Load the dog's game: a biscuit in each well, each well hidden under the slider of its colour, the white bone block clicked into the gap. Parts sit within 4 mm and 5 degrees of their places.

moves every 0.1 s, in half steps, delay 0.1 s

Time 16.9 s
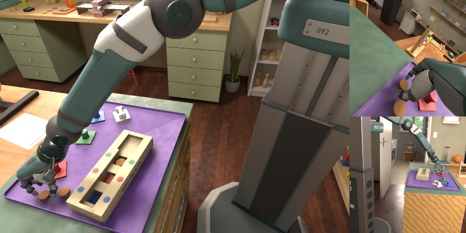C540 R410640333499599484401500510015t515525624i515567626m507544574e504528349

Rt500500499i500496499
R500502500t500503499i501493498m500500498
Rm500500497
Rt501507499i501493499m500500497
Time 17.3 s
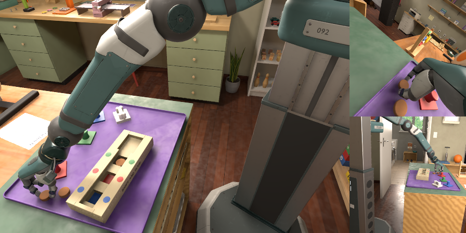C540 R410640333499599484401500510014t515525624i515565625m507544572e504529349

R500496500m500500497
R503474500m500500497
R507450500m500500497
R534436494m500500497
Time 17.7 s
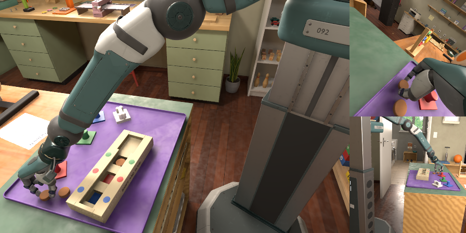C540 R411635333498599484401500510013t515526624i515564626m507544569e502520349

R570440489500498500500
R597460486500496500500m500500497
R611484483502494499500
R612500482500494497500
